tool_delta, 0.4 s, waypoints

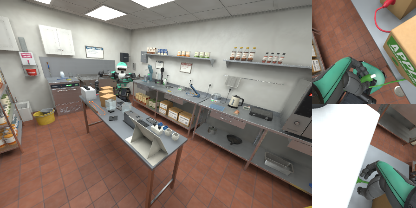R -1095 763 2119, 19 90 -38, -51 42 75, 30, tips 15 24 125, 24 69 125, 6 69 125, -10 41 65, -21 39 59. L -774 721 2352, -49 81 33, -64 -59 49, 16, tips 14 -29 124, 24 -59 125, 7 -61 126, -11 -43 56, -22 -42 51. Base. Camera 1679, 4 38 92, 100 -9 0

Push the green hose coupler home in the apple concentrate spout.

R500500492500500499498t500501500i500500500m500499500r500500502l500500500 L500500500500500500486t503473490i497513495m498514494r501501500l500500500 B500500500
